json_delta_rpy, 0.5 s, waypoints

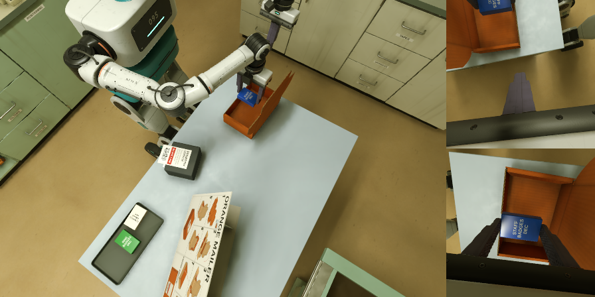R 505 35 115, -1 -1 -100, 99 -13 0, 79. L 491 229 183, -3 -20 -98, -99 13 0, 0. Base. Camera 681 -493 955, -18 31 -93, 88 47 -1

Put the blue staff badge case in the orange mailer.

{"right": {"position": {"x": 24.7, "y": 49.2, "z": -15.9}, "rotation": {"roll": 0.3, "pitch": -0.4, "yaw": -0.1}, "grip": 0.56}, "left": {"position": {"x": 0.0, "y": -0.1, "z": 0.0}, "rotation": {"roll": -0.1, "pitch": 0.0, "yaw": 0.0}}}
